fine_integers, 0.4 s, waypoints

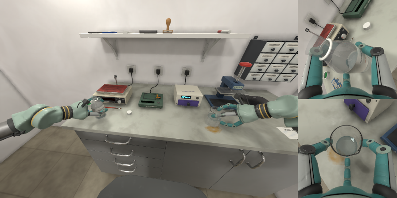R 554 -322 66, 46 56 -68, 45 -82 -37, 72, tips 0 -49 147, 37 23 147, -34 20 146. L 521 339 89, 80 -44 -41, -54 -83 -17, 56, tips 0 32 150, 29 -18 148, -33 -24 148. Camera 112 11 449, 82 10 -56, 13 -99 0
55418,-32229,6551,-24497,-4384,-8223,7209,0,-4942,14689,3724,2262,14676,-3376,1981,14626,52089,33858,8941,23523,-8375,16041,5550,0,3187,14973,2868,-1838,14787,-3331,-2444,14765

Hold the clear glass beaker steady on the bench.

55417,-32230,6565,-24496,-4382,-8225,5506,0,-4602,14687,3396,1698,14640,-3250,1873,14636,50923,39201,5751,24194,-7435,16353,4056,0,1705,14591,2428,-1358,14742,-2534,-1465,14531
